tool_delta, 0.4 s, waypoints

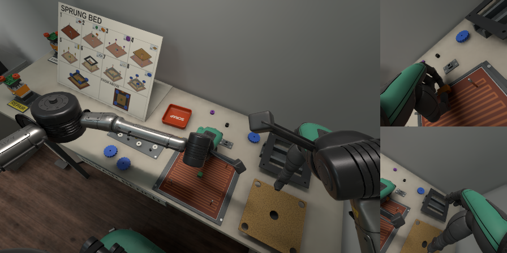R 212 363 168, 0 100 0, 52 0 85, 96, tips 15 -12 123, 21 106 124, 4 106 125, -13 107 122, -28 104 102. L 90 589 299, 0 100 3, -44 2 -90, 3, tips 17 -34 106, 18 -58 108, 7 -45 62, -10 -43 56, -22 -41 51. Base. Camera 603, 3 83 56, 100 -4 0

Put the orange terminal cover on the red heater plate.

R500500500 L500501505502502494497t500495498i501506496m500500500r499500500l501501501
